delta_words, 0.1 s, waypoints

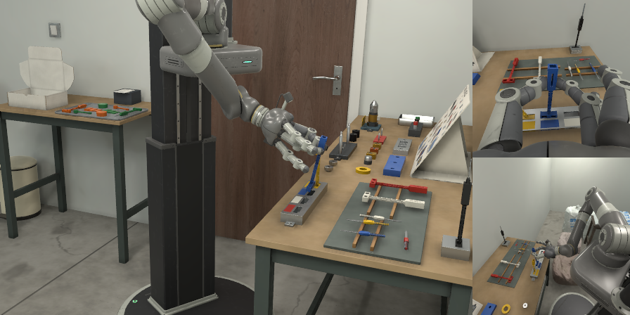R 235 397 1451, 84 37 -39, -44 8 -89, 10, tips 0 -17 175, 30 94 176, 0 16 177, -30 95 176. Base. Camera 556, 0 28 96, 100 -2 0

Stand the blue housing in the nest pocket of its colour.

R down 2 tipaway 0 close 10t500522489i500500500m500465481r500500500 B501500500
